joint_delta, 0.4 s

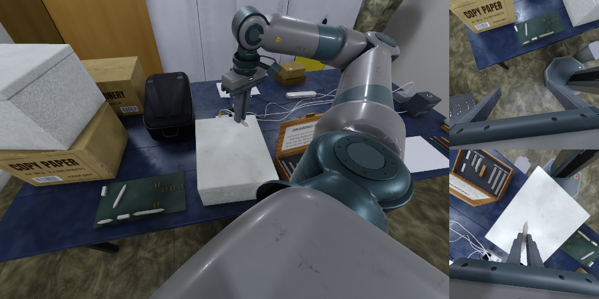R joints 88 81 -72 136 -79 101 62, 384 -403 1069, 1 0 -100, 11 99 0, 12. L joints 105 95 -81 136 108 -90 -1, 373 414 1113, 21 -22 -95, -71 -70 0, 128. Torso joints 731. Base. Head -45 52. Camera 107 -53 1449, 44 -44 -79, -70 -71 0

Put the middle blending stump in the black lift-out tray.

R483765445527464444422497 L500498500499499499501500 B500500500 E501499
